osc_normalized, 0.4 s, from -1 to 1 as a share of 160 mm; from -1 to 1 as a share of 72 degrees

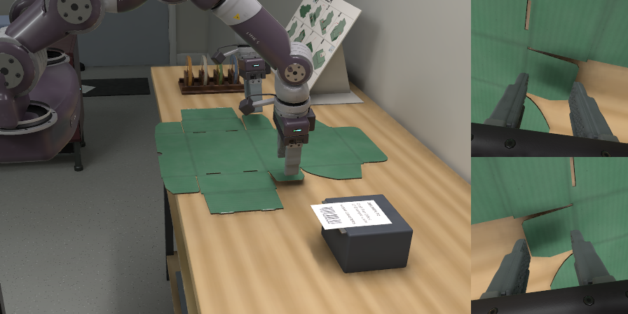R 573 -181 49, 6 19 -98, 1 98 19, 50. L 575 142 50, 7 -18 -98, 0 98 -18, 50. Base. Camera 245 -1215 571, 19 88 -43, 98 -19 3

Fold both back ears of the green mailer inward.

[0.001, -0.049, -0.022, 0.012, -0.002, 0.004, -0.06, -0.001, 0.049, -0.023, -0.015, -0.005, -0.002, -0.06, 0.000, 0.000, 0.000]
